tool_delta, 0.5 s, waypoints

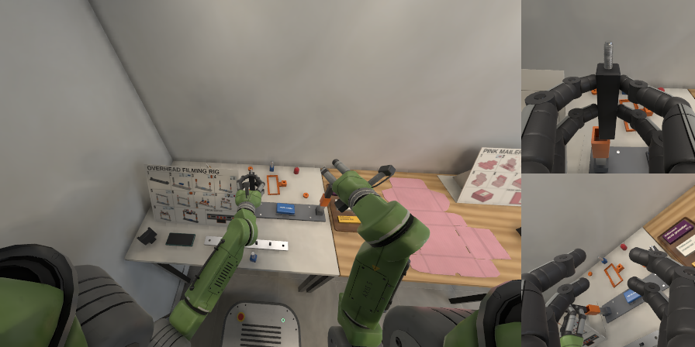R 225 413 336, 7 50 86, 75 55 -38, 45, tips 19 -31 147, 18 30 146, -18 30 146, -18 -30 146. L -35 600 457, 8 26 96, 100 -1 -8, 16, tips 19 15 145, 18 -16 145, -18 -16 145, -18 15 145. Base. Camera 1668, 0 77 64, 100 0 0

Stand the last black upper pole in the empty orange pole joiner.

R500501500500500500499t500500500i500500500m500500500r500500500 L491489508500506502485t500485494i500523490m500523489r500477490 B500500500
